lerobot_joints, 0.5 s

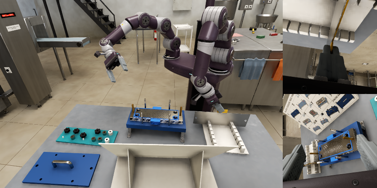R joints 11 33 28 59 -118 -71 -61, 595 -101 297, 21 81 -54, 46 -57 -68, 93. L joints 7 29 22 122 130 -42 -9, 257 329 118, -41 46 -79, -76 -65 1, 3. Torso joints 746. Base. Camera 1003 587 651, -54 -66 -52, -76 65 -4
{"right_j1.pos": 11.0, "right_j2.pos": 33.5, "right_j3.pos": 28.1, "right_j4.pos": 58.9, "right_j5.pos": -117.5, "right_j6.pos": -71.3, "right_j7.pos": -61.1, "right_grip.pos": 99, "left_j1.pos": 7.5, "left_j2.pos": 29.4, "left_j3.pos": 22.2, "left_j4.pos": 121.8, "left_j5.pos": 130.4, "left_j6.pos": -42.1, "left_j7.pos": -9.1, "left_grip.pos": 3, "t1.pos": 746.4, "forward.pos": 0.0, "left.pos": 0.0, "turn_left.pos": 0.0}

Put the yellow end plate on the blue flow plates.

{"right_j1.pos": 11.0, "right_j2.pos": 33.4, "right_j3.pos": 28.2, "right_j4.pos": 59.0, "right_j5.pos": -117.5, "right_j6.pos": -71.3, "right_j7.pos": -61.1, "right_grip.pos": 100, "left_j1.pos": 7.5, "left_j2.pos": 22.2, "left_j3.pos": 17.3, "left_j4.pos": 126.0, "left_j5.pos": 136.2, "left_j6.pos": -47.6, "left_j7.pos": -17.3, "left_grip.pos": 0, "t1.pos": 746.5, "forward.pos": 0.0, "left.pos": 0.1, "turn_left.pos": 0.0}
